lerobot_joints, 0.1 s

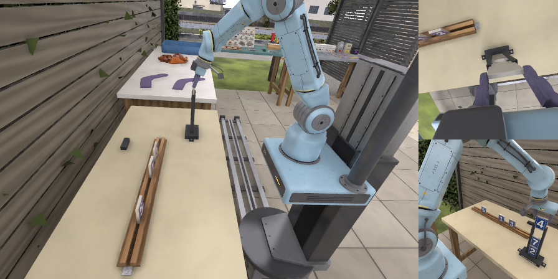R joints -2 26 -45 109 31 52 -82, 507 -239 274, 32 0 -95, 0 -100 0, 55. Torso joints 516. Camera 513 711 596, -8 -84 -54, -100 5 8
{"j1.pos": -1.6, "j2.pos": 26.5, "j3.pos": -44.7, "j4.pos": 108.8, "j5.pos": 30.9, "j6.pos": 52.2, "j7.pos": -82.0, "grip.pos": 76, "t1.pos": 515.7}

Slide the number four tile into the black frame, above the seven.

{"j1.pos": 0.1, "j2.pos": 28.1, "j3.pos": -42.3, "j4.pos": 110.7, "j5.pos": 35.1, "j6.pos": 48.8, "j7.pos": -84.3, "grip.pos": 65, "t1.pos": 515.7}
